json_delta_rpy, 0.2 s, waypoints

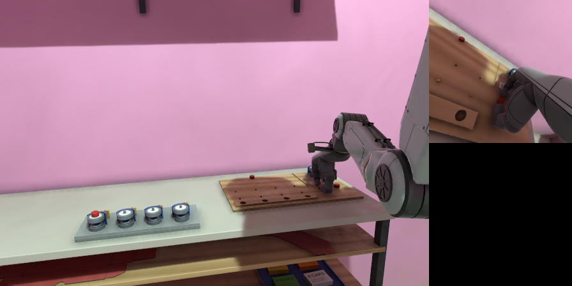R -29 -576 7, 0 -3 -100, -11 -99 2, 12, tips 22 34 129, 23 79 131, 8 52 89, -13 49 79. Base. Camera 385 254 378, -9 -97 -23, -99 10 -4

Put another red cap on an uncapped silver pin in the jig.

{"arm": {"position": {"x": 0.1, "y": 0.5, "z": -1.3}, "rotation": {"roll": 0.1, "pitch": 0.0, "yaw": 0.0}, "grip": 0.05, "thumb": {"thumb_x": 0.0, "thumb_y": 3.2, "thumb_z": 0.3}, "index": {"index_x": 1.0, "index_y": -5.0, "index_z": 0.0}, "middle": {"middle_x": 0.0, "middle_y": 0.0, "middle_z": 0.1}, "ring": {"ring_x": 0.0, "ring_y": 0.0, "ring_z": -0.4}}}
